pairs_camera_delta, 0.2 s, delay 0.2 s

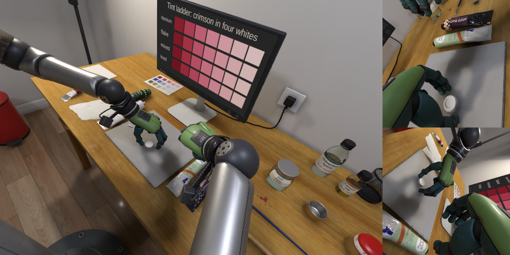R 11 64 515, 8 35 93, -69 -66 31, 42, tips 15 18 125, 21 76 125, 4 75 125, -12 76 122, -28 78 109. L -147 59 644, -9 73 68, -99 -11 -1, 43, tips 15 -16 124, 23 -74 126, 6 -74 126, -10 -40 61, -21 -39 55. Camera 520, 13 -72 -68

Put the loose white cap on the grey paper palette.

R: thumb thumb_x=+0 thumb_y=+0 thumb_z=+0 index index_x=+0 index_y=+1 index_z=+0 middle middle_x=+0 middle_y=+0 middle_z=+0 ring ring_x=+0 ring_y=+1 ring_z=-1 little little_x=+0 little_y=+0 little_z=+0 | L: position x=+1 y=-4 z=-4 grip=+4 thumb thumb_x=+0 thumb_y=+3 thumb_z=+1 index index_x=+0 index_y=+0 index_z=+0 middle middle_x=+0 middle_y=-1 middle_z=+0 ring ring_x=+0 ring_y=+0 ring_z=+3 little little_x=+1 little_y=+0 little_z=+4
